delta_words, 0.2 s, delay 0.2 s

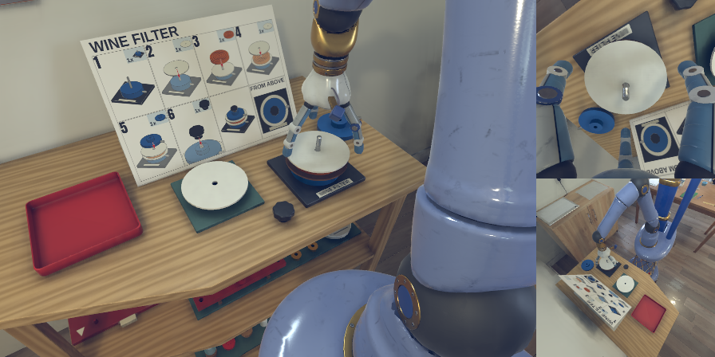R 106 425 557, 0 100 0, -90 -1 44, 142, tips 0 -82 146, 71 41 146, -71 41 146. Base. Camera 526, 0 70 71, 100 0 0

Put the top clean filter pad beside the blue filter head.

R left 1 down 21t500500500i500500500 B500500500
